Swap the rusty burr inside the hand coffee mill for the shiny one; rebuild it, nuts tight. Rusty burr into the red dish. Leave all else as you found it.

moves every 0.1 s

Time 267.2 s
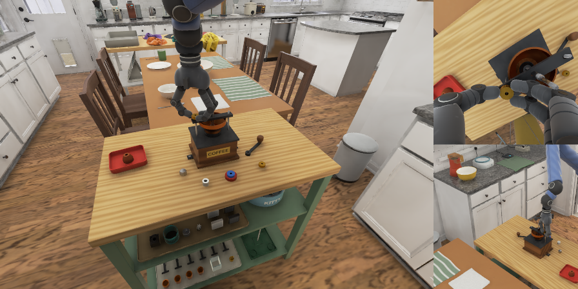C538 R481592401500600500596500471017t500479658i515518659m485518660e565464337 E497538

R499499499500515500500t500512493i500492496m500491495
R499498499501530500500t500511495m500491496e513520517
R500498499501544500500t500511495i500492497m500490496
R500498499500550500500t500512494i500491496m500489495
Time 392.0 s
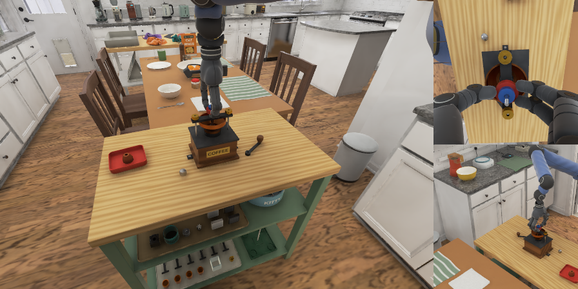C538 R496588405500600500478500597032t500472658i515526660m485527660e591491353 E497538

R498498498500498500500t500510496i500492496m500491497e498496498
R498498498500497500500t500504499i500496499m500496499e496491496
R498498499500496500500t500499500i500501500m500501500e496490495
R499498499500494500500t500498500i500502500m500502500e497493496
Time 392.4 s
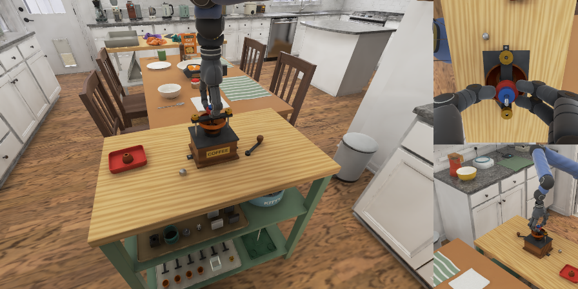C538 R496588405500600500473500596035t500470659i515527660m485528660e590488351 E497538

R499499499500490500500t500497500i500503500m500503500e500501501
R499499499500484500500t500496500i500504500m500504500
R500500499500471500500t500496500i500504500m500504500
R501499499500457500500
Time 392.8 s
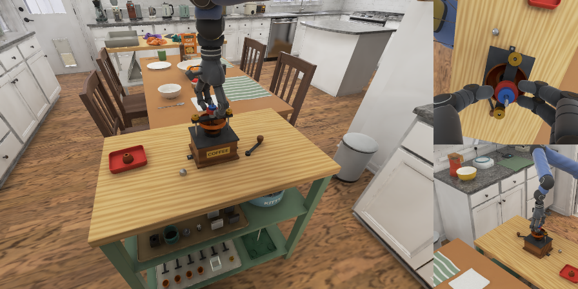C538 R496589405500600500442500582043t500466659i515532660m485533660e590487350 E497538

R500498499500451500500i500502500m500501500e495490494
R499498499500450500500
R499498499500450500500e494488493
R500499500500450500500
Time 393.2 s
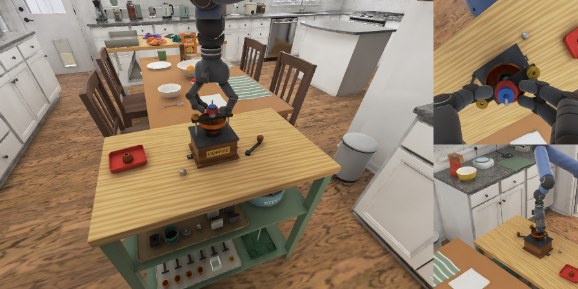C538 R496588405500600500402500521045t500465659i515533660m485533660e588481347 E497538

R499499500500450500500e494488493
R499499499500450500500
R499499499500450500500e493488493
R499498500500450500500
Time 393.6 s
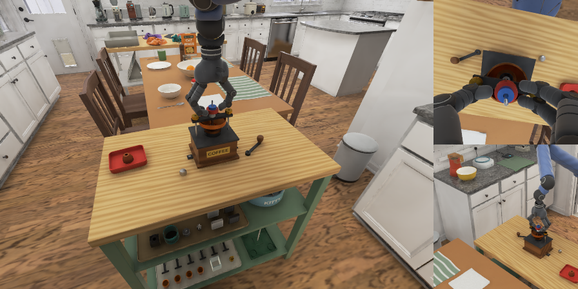C538 R496588405500600500414500449045t500465659i515533660m485533660e585476344 E497538

R499498500500450500500e491487492
R499498500500450500500
R499499499500450500500e490487491
R499499499500450501500
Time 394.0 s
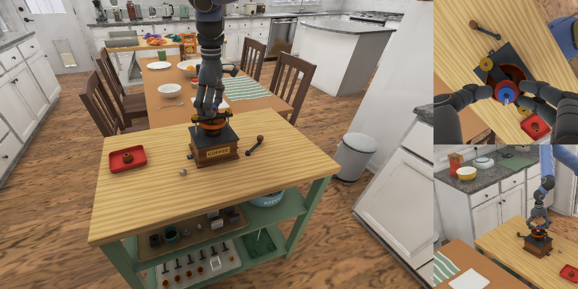C538 R496588406500600500472500404045t500465659i515533660m485533660e581469340 E497538

R498498499500449501500e489486490
R499498499500448500500
R498498499500448500500
R498499499500448500500e486487489
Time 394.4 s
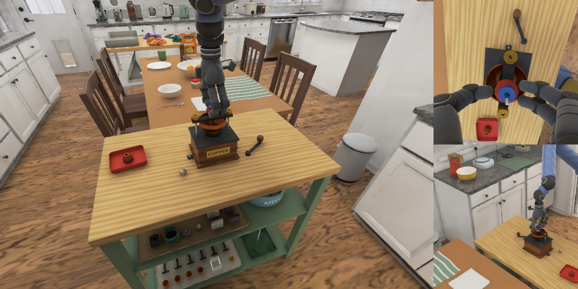C538 R495588406500600500547500412045t500465659i515533660m485533660e575463335 E497538

R499499499500448500500
R499498498500448501500
R499498498500448501500e485487488
R499498498500448501500
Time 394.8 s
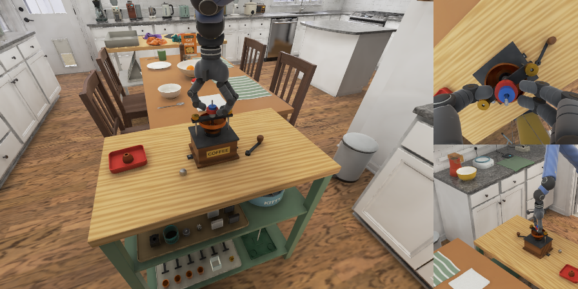C538 R496588405500600500596500471045t500465659i515533660m485533660e569456329 E497538

R498498498500448500500
R499499499500448500500
R499499499500449500500e481489488
R500498499500451501500
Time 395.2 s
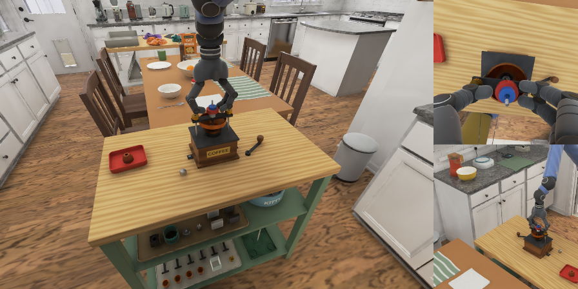C538 R495588405500600500589500546045t500465659i515533660m485533660e560451323 E497538

R500498498500452501500e493497496
R500499498500453500500e501501502
R500499498500468500500
R499499499
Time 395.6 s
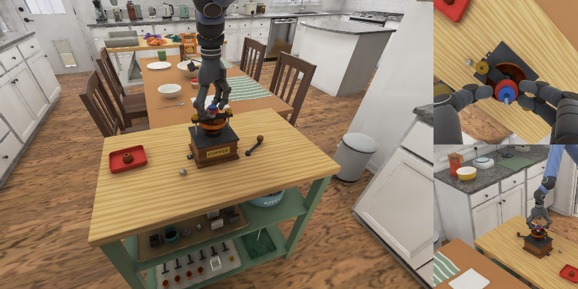C538 R496588405500600500552500586045t500465659i515533660m485533660e558449321 E497538

R498499499500498500500
hold
Rt500501500i500497500m500497500
Rt500509500i500489500m500489500
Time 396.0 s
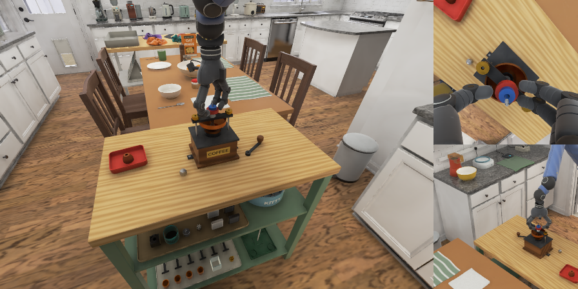C538 R496588405500600500551500586043t500466659i515532660m485532660e558449321 E497538

Rt500510500
Rt500505500i500495500m500495500
Rt500499499i500499499m500499499
Rt500502498i500496498m500496498
Rt500507496i500493496m500493496
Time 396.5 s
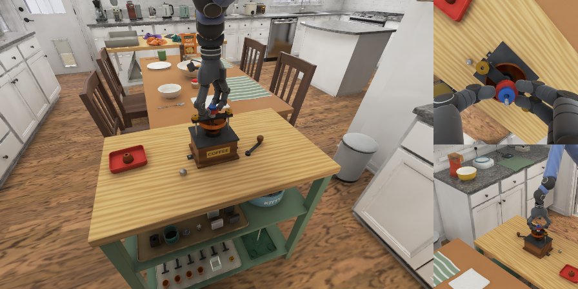C538 R496588405500600500552500586033t500471658i515526660m485526660e558449321 E497538

Rt500508496m500492496
R499498498t500509497i500492497m500491497
R499498498501508500500e513509510
R499498499501519500500e525517519
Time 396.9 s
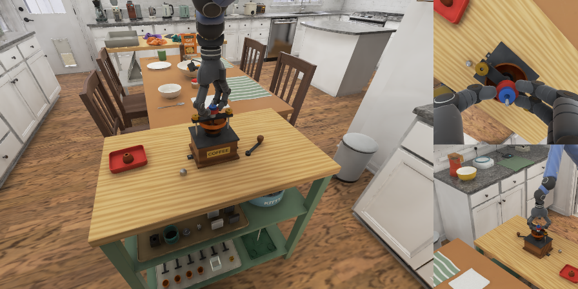C538 R496588405500600500558500581031t500472658i515526660m485526660e561450323 E497538

R499498499500533500500i500491497
R499498499500545500500
R498498499500551499500
R499498499500553499500
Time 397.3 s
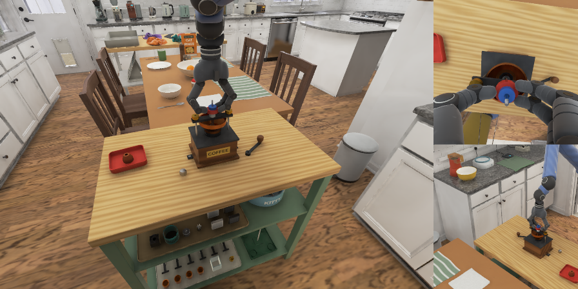C538 R495588405500600500596500528031t500472658i515525660m485526660e570457329 E497538

R499498499500553500500
R499498499501553500500
R499499499501552499500
R499499499500552499500
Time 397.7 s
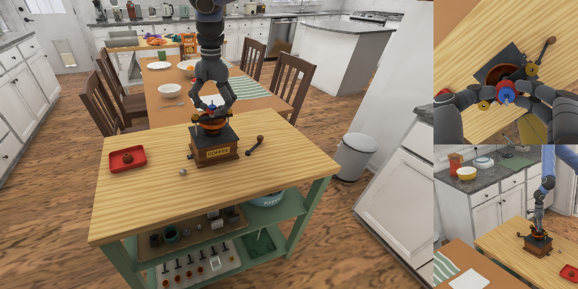C538 R496588406500600500592500461031t500472659i515525660m485525660e577464336 E497538

R499499499500552500500e509517514
R499499499500552500500
R499498499500552499500
R499499499500551499500
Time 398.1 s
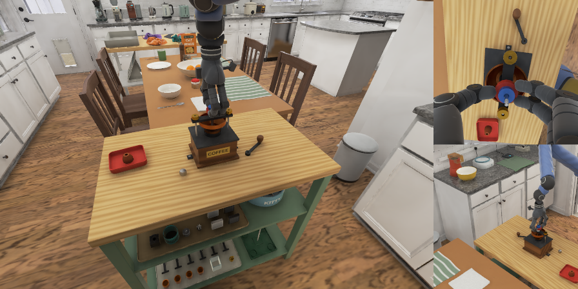C538 R496588406500600500529500404031t500472658i515525660m485525660e582471341 E497538

R499499499500550500500e507516511
R499499499500550500500
R499498498500550499500
R499498498500550499500e505515511
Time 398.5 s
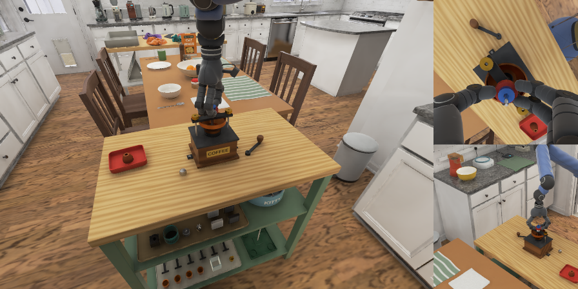C538 R496588406500600500456500410031t500472659i515525660m485525660e586478345 E497538

R499498498500550499500
R499499498500550500500e505515509
R499499498500550500500
R499498498500550500500
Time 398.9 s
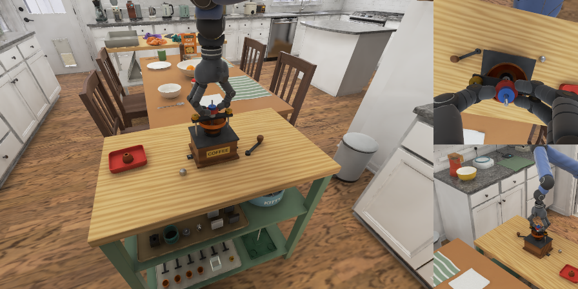C538 R496588405500600500407500463031t500471659i515524660m485525660e588483348 E497538

R499499498500550500500e503514509
R499498498500550499500
R499498498500550499500
R499499498500550500500e504513507
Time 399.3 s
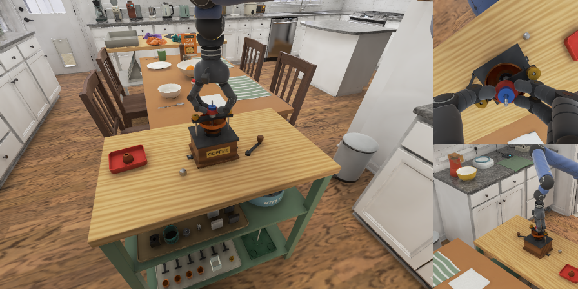C538 R496588405500600500404500527031t500471659i515524660m485526660e590489351 E497538

R499499498500548500500e500499499
R499498499500546500500e498496498
R500498500500547500500i500496498m500489496
R501498501500550500500e504511506
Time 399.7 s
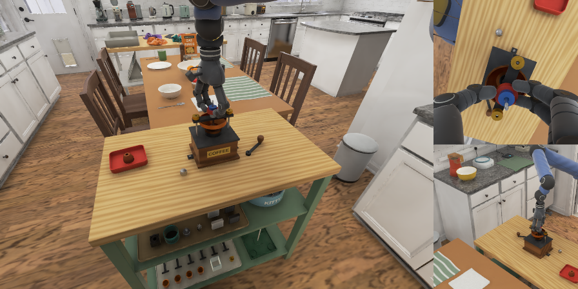C538 R495589404500600500450500587030t500472658i515520660m485529661e590489352 E497538

R502498502500542500500
R503498501500522500500
R502498499
hold
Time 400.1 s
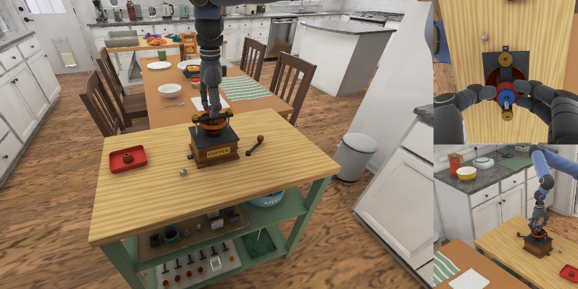C538 R495589405500600500477500597030t500472658i515522660m485528661e591491353 E497538

R502498499500501500500
hold
hold
hold
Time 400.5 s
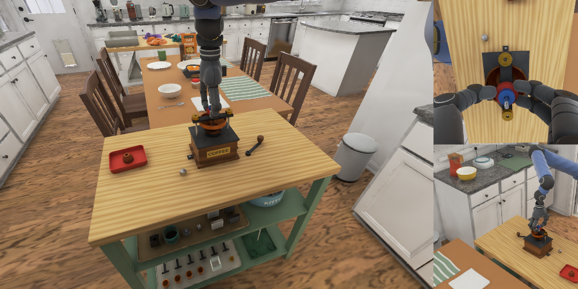C538 R495589405500600500477501597030t500472658i515522660m485528661e590491353 E497538

hold
hold
hold
hold
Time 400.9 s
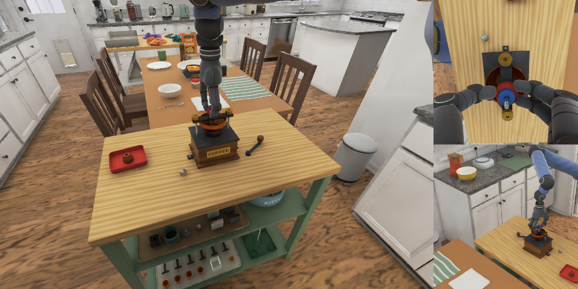C538 R495589405500600500477501597030t500472658i515522660m485528661e590491353 E497538

hold
hold
hold
hold
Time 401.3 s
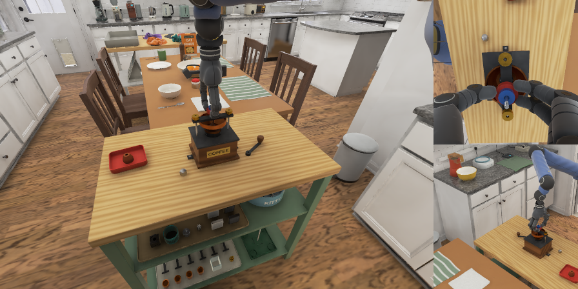C538 R495589405500600500477501597030t500472658i515522660m485528661e590491353 E497538

hold
Rm500488495
hold
hold
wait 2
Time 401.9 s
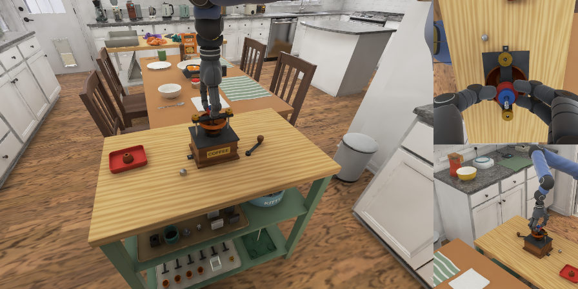C538 R495589405500600500477501597030t500472658i515522660m485528661e590491353 E497538

Rt500505498i500498499m500492497e501497498
R502497499t500501500i500499500m500498500e500492495
R502496499t500499500i500501500m500501500e499491494
R502496499t500497500i500502500m500502500e499492495
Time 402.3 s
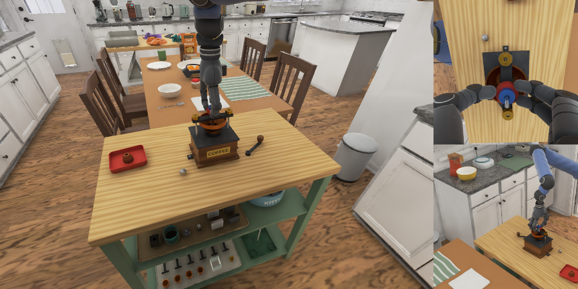C538 R495588405500600499477501597034t500471659i515524661m485530662e590488351 E497538

R501494500t500496499i500503499m500503499e499490494
R501491500t500494500i500508499m500505499e497487493
R500485499t500495500i500510499m500505501e495481489
R499480499i500508499m500503499e493477485
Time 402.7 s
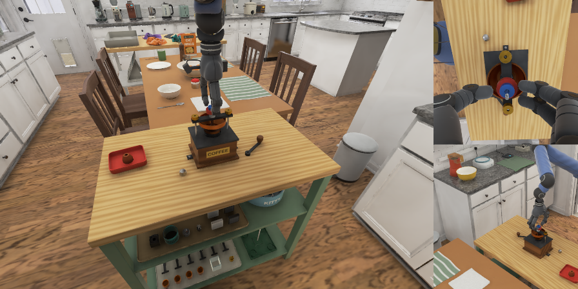C538 R496584405500600499478501597046t500465659i515533660m485535661e588482347 E497538

R498482499i500503499e493480486
R499488499m500500499e495487491
R499494499i500499500e498493496
hold
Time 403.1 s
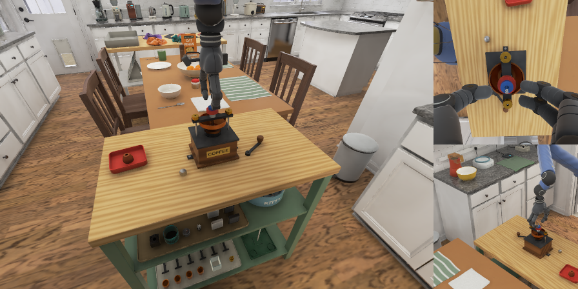C538 R496580405500600500477500597048t500464659i515535660m485535660e585475343 E497538

hold
R499498499
R499498499
Rt500493507i500507507m500506507
Rt500478517i500524517m500523517
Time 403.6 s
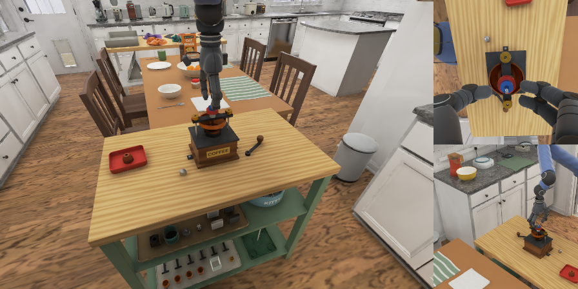C538 R496580405500600500477500597051t500463660i515536662m485537662e585474343 E497538

Rt500461519i500543518m500542518
Rt500455510i500546510m500546509
Rt500472503i500530502
Rt500483498i500514499
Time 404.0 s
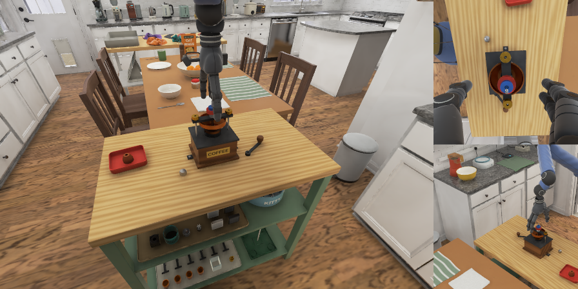C538 R496580405500600500477500597149t500415679i515587679m485587679e585474343 E497538

Rt500493498
Rm500501500
R500498499t500503499i500495500m500495500
R504497500501498500500t500511500i500487500m500487501
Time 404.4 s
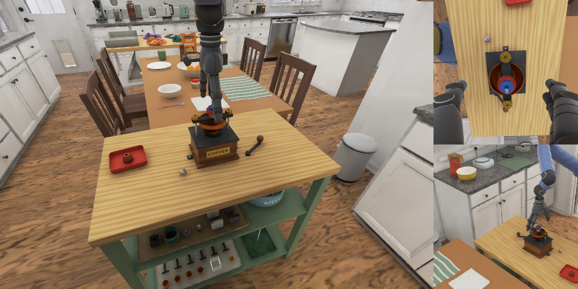C538 R496580405500600500477500597152t500410677i515590679m485589678e585474343 E497538

R510496502501495500500t500512500m500488500
R519496505500490500500t500510500i500490499m500489500
R527498507500485500500t500507499i500490499m500490499
R532501508500483500500t500506500i500489500m500489500e517499493
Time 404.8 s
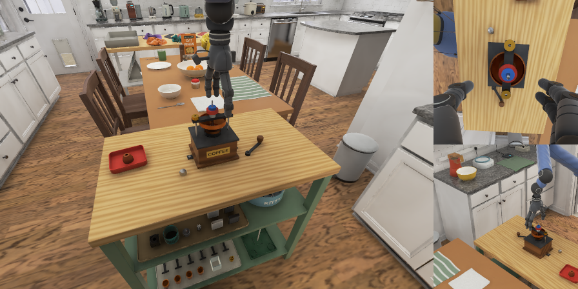C538 R504579407500600500464500593127t500424677i515574678m485572678e591474341 E497538

R533505508500483500500t500506500i500489500m500489500e517500493
R532508508500482500500t500507500i500488500m500488500e517502495
R533511508500482500500t500508500i500489500m500489500e518504497
R533515509500483500500t500508500i500488500m500488500e518506499
